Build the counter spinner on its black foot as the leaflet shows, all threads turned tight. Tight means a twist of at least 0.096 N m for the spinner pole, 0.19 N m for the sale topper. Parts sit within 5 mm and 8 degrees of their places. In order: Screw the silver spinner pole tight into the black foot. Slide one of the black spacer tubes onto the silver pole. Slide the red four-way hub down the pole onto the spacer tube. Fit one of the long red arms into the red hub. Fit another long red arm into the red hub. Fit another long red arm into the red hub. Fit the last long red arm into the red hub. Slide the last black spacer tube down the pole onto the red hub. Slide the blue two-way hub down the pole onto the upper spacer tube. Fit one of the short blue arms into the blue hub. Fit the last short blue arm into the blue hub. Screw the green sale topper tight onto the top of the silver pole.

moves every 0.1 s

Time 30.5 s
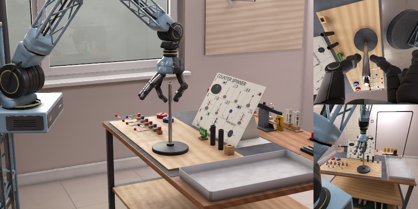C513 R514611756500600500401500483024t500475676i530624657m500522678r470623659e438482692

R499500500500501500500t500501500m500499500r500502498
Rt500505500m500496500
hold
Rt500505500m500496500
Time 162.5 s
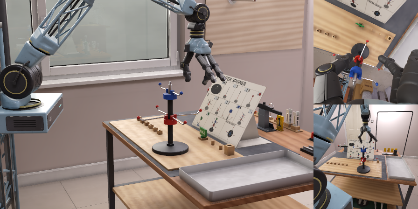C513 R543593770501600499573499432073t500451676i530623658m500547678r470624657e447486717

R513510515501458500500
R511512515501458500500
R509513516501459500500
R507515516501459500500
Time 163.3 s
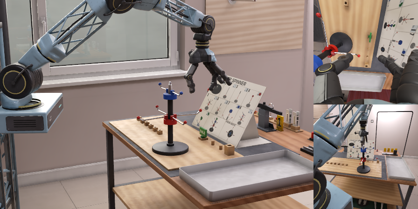C513 R550607784501600500586499551073t500451676i530623658m500547678r470624657e464503712

R504519517500458500500
R504519517501459500500
R504519516501459500500e517524499
R504520515500459500500e517526499
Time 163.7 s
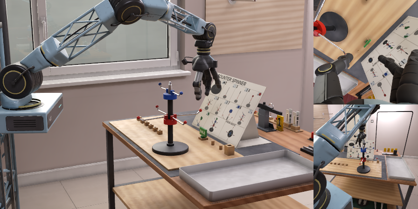C513 R552615791500600501539499592073t500451676i530623658m500547678r470624657e472513713

R504525513500460499500e516526499
R502532510500463499500e516526498
R501542504500466500500
R501551498500468500500
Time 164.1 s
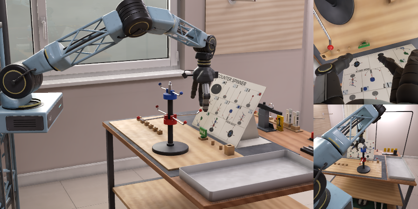C513 R553631794500600500485500599073t500451676i530623658m500547678r470624657e479525712

R500551495501473500500
R499539496501481499500
R499524497500489499500
R499510499500495500500
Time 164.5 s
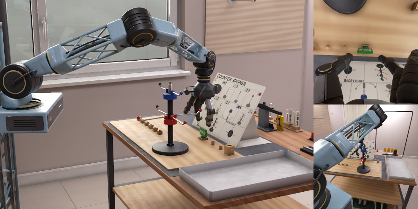C513 R553646793500600500460500592073t500451676i530623658m500547678r470624657e483535710

hold
hold
hold
hold
R500505499e502505498
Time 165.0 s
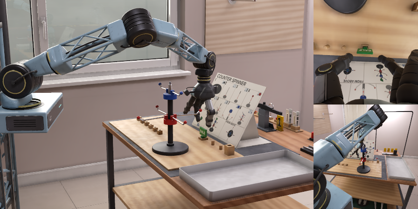C513 R553646793500600501460500592073t500451676i530623658m500547678r470624657e484535710

R500511499e503508498
R500519499e504510500
R500523500e504511502
R500521499e504511502
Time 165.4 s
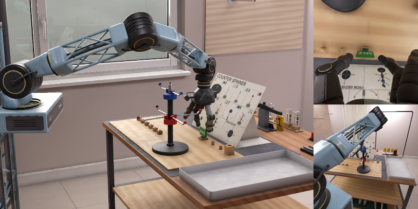C513 R553653792500600500460500592073t500451676i530623658m500547678r470624657e485539710

R500514499t500502500m500498500e503508501
R500506500500501499500t500505500m500495500e501503500
R500502500
Rt500505500m500495500
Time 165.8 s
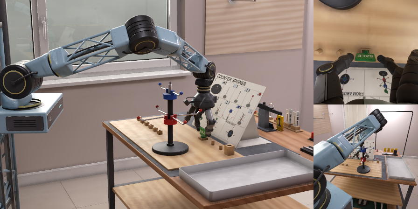C513 R553657792501600500461500592067t500454676i530623658m500544678r470624657e486541710

R500500499500499500500t500505500m500495500
Rt500505500m500495500
Rt500505500m500495500
Rt500505500m500495500
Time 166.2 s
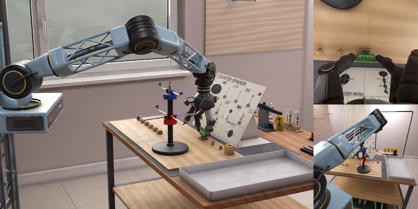C513 R553657792501600500460500592056t500459676i530623658m500538678r470624657e486541710

R499498500t500501500m500499500
R499493500t500504499i500500499m500493498r500498502
R500488500t500508498i500497503m500485497r500494505
R500486500t500512497i500493506m500481495r500493506
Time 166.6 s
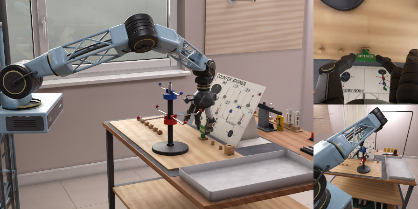C513 R553654792501600500460500592053t500460676i530620661m500537678r470621660e485540710

R500486500i500492506r500492506
R500491500t500513498i500491506m500481496r500492506
Ri500493505r500492506
Ri500492505r500492505
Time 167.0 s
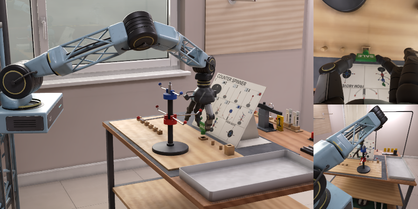C513 R553651792501600500460500592052t500461676i530610668m500537678r470612667e484538710

Ri500492505r500492505
R499498500t500512497m500481495r500492505
R498490499i500494503r500492505
R497479496r500492504
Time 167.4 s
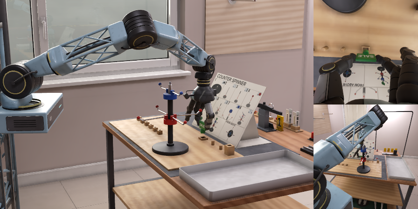C513 R553648792501600500460500592052t500461676i530602673m500537678r470602673e484537709

R494462493i500496502r500494503e490478490
R491449491i500496502r500495502e486471486
R489443490e482467486
R487443489e480467486
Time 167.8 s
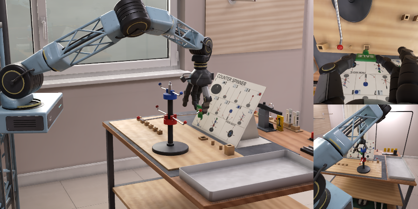C513 R548626788502600501460500592052t500461676i530598675m500537678r470596676e478524704

R485444486i500497501r500498501e479467485
R482445484e477467484
R480447481e474467482
R478449479e472468481
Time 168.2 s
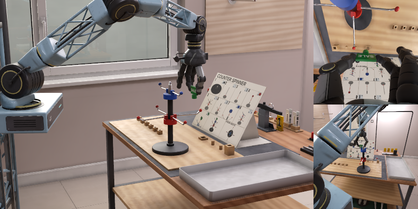C513 R540603781502600501460500592052t500461676i530595676m500537678r470594676e467510696

R476449477e469468481
R475450476e468469481
R473455475
R471463473500499501500
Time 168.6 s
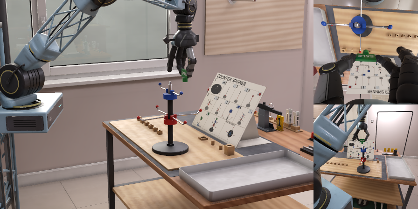C513 R529583770502600501460500592052t500461676i530595676m500537678r470594676e452495688

R468477469500496502500
R466489467501494502500e466483471
R471498471501495501500e471489473
R478500478501496501500
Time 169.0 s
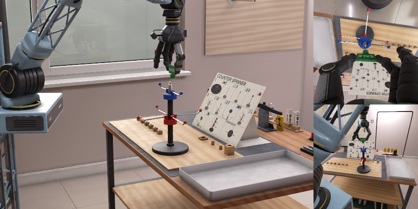C513 R516579758501600502453499589052t500461676i530595676m500537678r470594676e437487677

R488501489
R497501496
hold
hold
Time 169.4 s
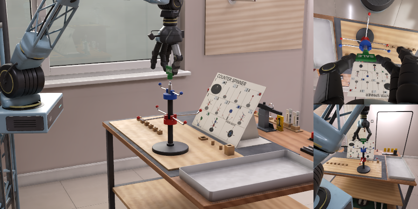C513 R514579756500600502452498588052t500461676i530595676m500537678r470594676e434486674

hold
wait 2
R500502500
R500504499499500500500
R500506499
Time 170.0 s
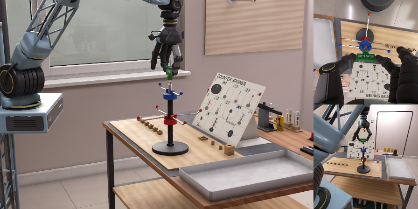C513 R514580756500600502452499588052t500461676i530595676m500537678r470594676e435486674

R500506500
R500505500
R500504500
hold
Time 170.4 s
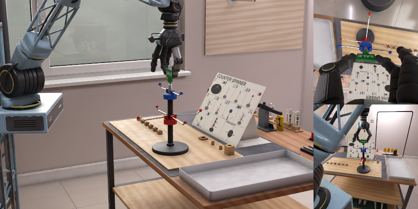C513 R514582756500600501452499588052t500461676i530595676m500537678r470594676e436487674

hold
hold
R500501500t500517496i500501500m500472492r500501499
R500503500500503500500t500519495m500469490r500501500
R499503500500517500500t500520495i500499500
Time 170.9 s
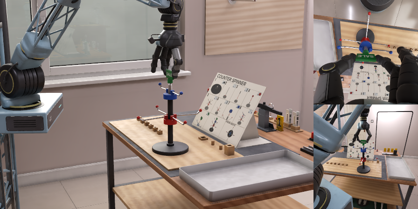C513 R514584756500600501457499590052t500461676i530596676m500536678r470595676e436487675

R499501500500533500500i500499500m500469490
R499499500500540500500r500499500e486483519
R499499500500542500500
R499499499500542500500
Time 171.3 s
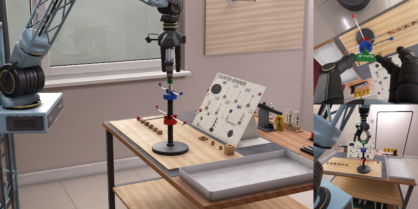C513 R514584756501600501515499599052t500462676i530595676m500537678r470594676e430480683

R499499500500542500500e487487520
R499499500500542500500
R499499500500542500500
R499499500499542500500e491490519
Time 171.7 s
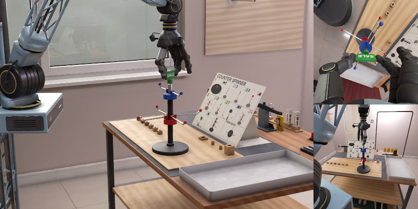C513 R514584756501600501570499571052t500462676i530595676m500537678r470595676e425475692

R499499500499541500500
R499499500500541500500
R499499501500542500500
R500499500500542500500
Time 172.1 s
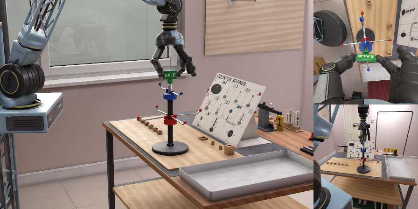C513 R514584756501600500599499516052t500462676i530595676m500537678r470595676e422472700

R500499500500541500500e495497512
R499499501500541500500
R500499500500541500500
R500499501500541500500
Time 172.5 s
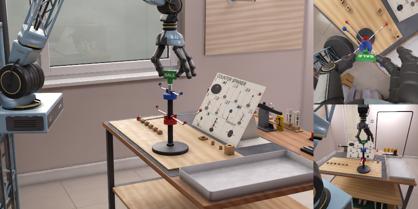C513 R514584756501600500589499455052t500462676i530595676m500537678r470595676e420470705

R500499500500542500500
R500500500500542500500e497498508
R500500500500538500500t500515497m500476494
R500499500500524500500t500505499m500492498
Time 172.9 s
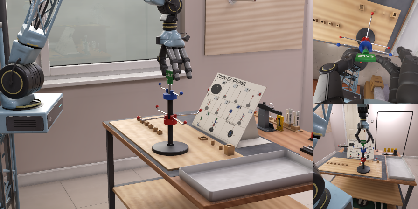C513 R514584756501600500550500414052t500461676i530595676m500537678r470595676e418469709

R500499501500509500500t500499500m500501500
R500500500
Rt500499500
R500500500500499500500t500499500m500499500
R500500500500496500500t500497500m500502500
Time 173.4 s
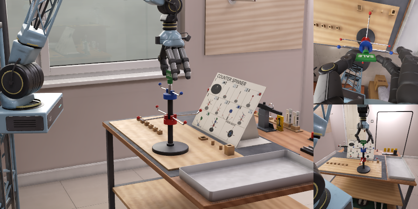C513 R514584756501600500548499412056t500460676i530595676m500539678r470595676e418469710

R500500499500482500500t500493500i500510495m500506500r500510495
R501500499500467500500i500517491m500507500r500517491
R501500499500460500500t500496500i500517490m500504500r500517490
R500500499500459500500i500516489r500516489e505503487
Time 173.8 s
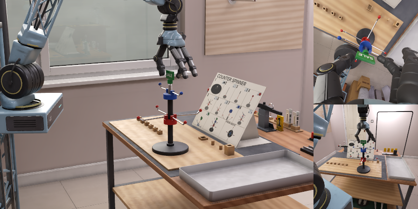C513 R514584756501600500579499439068t500454676i530609669m500545678r470609669e419469708

R499500500500458501500i500514490r500513490
R500500500500458501500i500511492r500510493
R501500501501459500500i500506495r500506495
R500500500501459500500r500503497
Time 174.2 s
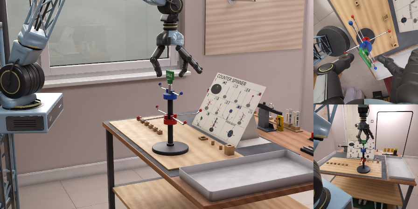C513 R514584756501600500600499497068t500454676i530624658m500545678r470624658e421471702

R499500499500459500500i500502498e507506484
R500500500500459500500r500505496
R500499500500459500500r500505496
R500500500500459500500
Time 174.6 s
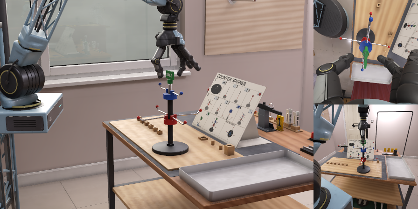C513 R514584756501600500582499557068t500454676i530623659m500545678r470622659e424473695

R500500500500459500500e511509481
R500500500500459501500
R500500500500459501500
R500500501500459500500e511513481
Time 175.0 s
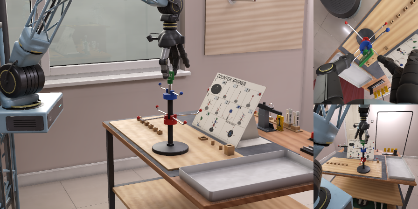C513 R514584756500600500534500594068t500454676i530623659m500545678r470624657e429478687

R499500500500459500500
R500500499500459500500
R500500500500459500500e514516479
R500501501500462500500
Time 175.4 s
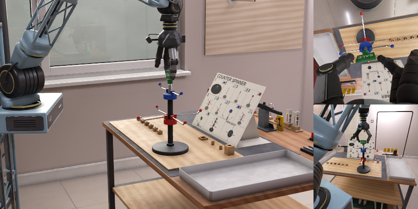C513 R514583756501600500472500596068t500454676i530623659m500545678r470624657e434484678

R500501499500476500500
hold
hold
hold
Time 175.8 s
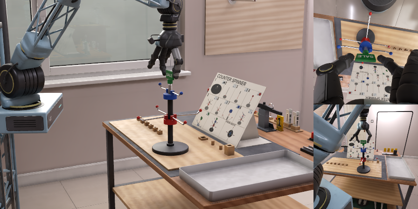C513 R514584756501600500452500588068t500454676i530623659m500545678r470624657e436487675

R500500500500500500500t500502500i500502498m500498500
R500499501500499500500t500505500m500495500
hold
R500500500500499500500t500505500m500495500
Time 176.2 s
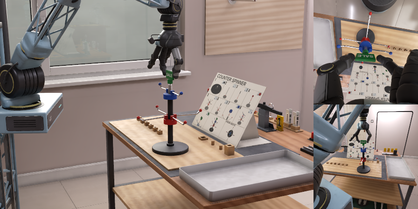C513 R514584756501600500451500587061t500457676i530622659m500541678r470624657e436487675

Rt500505500m500495500
R500500500500501500500t500505500m500495500
R500500500500507500500t500499500m500495500
R500500500500516500500t500504499i500502498m500494499
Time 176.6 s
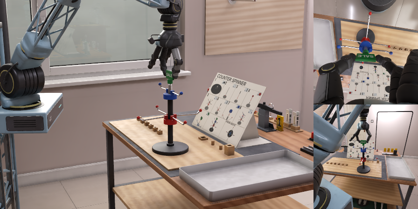C513 R514584756501600500454500589055t500459676i530622659m500538678r470624657e436486676

R500500500500529500500t500512498i500499501m500483496r500497503e492489513
R500500500500539500500t500520495i500495504m500473491r500493506
R500500500500544500500t500521495i500492506m500471491r500492506
R500500500500544500500t500521494i500491507m500470490r500492506e487486522
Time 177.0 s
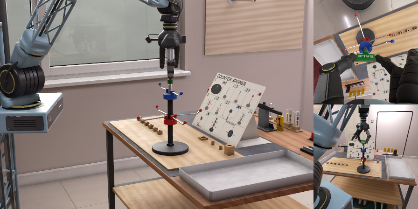C513 R514584756500600500506500600052t500461676i530617664m500536678r470618662e431480684

R500499500500544500500i500492506m500470491r500492506
R500500500500544500500i500492505r500492505e489488520
R500500500500544500500i500495503r500492505
R500499500500544500500i500496503r500492505
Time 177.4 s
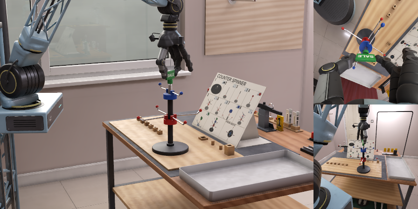C513 R514584756500600500567500574052t500461676i530607670m500536678r470608669e426475693

R500499500499545500500i500494503r500492505e491492517
R500500500499545500500i500496502r500492505
R500500500500544499500i500501499r500494503
R500500500500544499500
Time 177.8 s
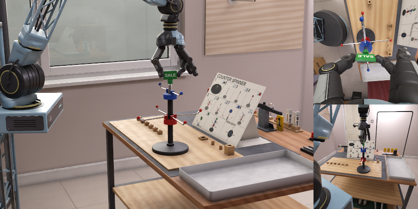C513 R514584756501600500599499516052t500461676i530599676m500536678r470600674e422472700

R500500500500544500500e495496513
R501500500500544500500t500520495r500497501
R500500500500544500500
R500500500500544500500
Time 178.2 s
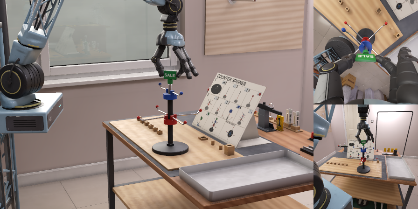C513 R514584756501600500587499451052t500461676i530603674m500536678r470596676e420470706

R500500500500544500500e496498510
R500500499500541500500t500515497i500504497m500477494r500499500
R500500499500526500500t500505499i500501499m500492499r500499500
R500500500500510500500t500499500i500501500m500501500r500501500
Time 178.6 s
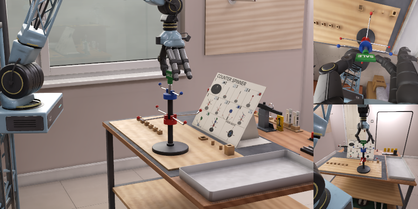C513 R514584756501600500549500413052t500461676i530601675m500537678r470594676e418469710

Rr500501500
R500500500500499500500
Rt500499500m500501500
R500500500500497500500t500497500i500504497m500503500r500505497
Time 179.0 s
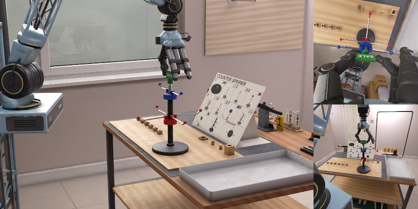C513 R514584756501600500548500412056t500459676i530603673m500539678r470596676e418469710

R500500500500482500500t500493500i500510494m500507500r500513493
R501500500500466500500i500514490m500506500r500517490
R501500499500459500500t500496500i500514490r500516490e505503488
R500500500500459500500t500499500i500512491m500501500r500514490
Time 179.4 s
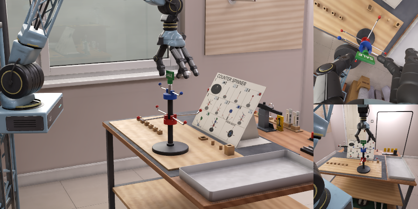C513 R514584756501600500579499439068t500453676i530616664m500544678r470612667e419470707

R500500500500459500500i500508493r500511492
R500500501500458500500r500508494
R500500500500458500500i500504496r500505496e507505485
R499500500500459501500
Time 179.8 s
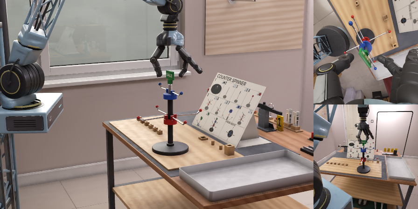C513 R514584756501600500600499498068t500453676i530620661m500545678r470624658e421471702

R500500499500459501500i500503497
R500500501500459500500i500503497
R500500501500459500500e508507483
R500500500500458500500i500503497
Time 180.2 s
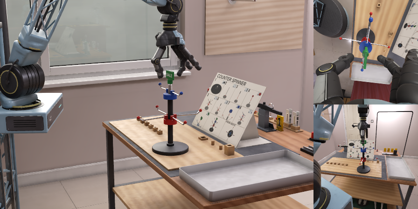C513 R514584757501600499582500557068t500453676i530619662m500545678r470625657e425474696

R500500499500458500500
R499500500500459501500i500503497
R500500500500459501500i500507494e512512479
R501500500500459500500i500507494
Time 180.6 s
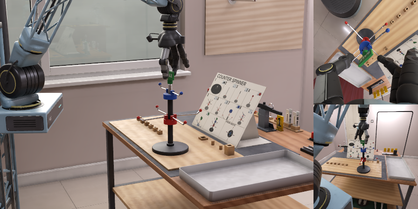C513 R514584757501600500532500595068t500453676i530618663m500545678r470625657e429478688

R500500500500459500500i500508493
R499500501500459500500i500503497e513515478
R500501500500458500500
R500500499500461500500
